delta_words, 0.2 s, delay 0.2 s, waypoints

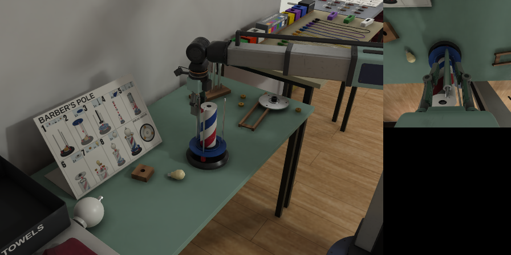R 26 703 1158, 0 100 1, 60 -1 80, 36. Base. Camera 893, 0 56 83, 100 0 0

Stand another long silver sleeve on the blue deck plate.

R up 1 close 1 B500500500
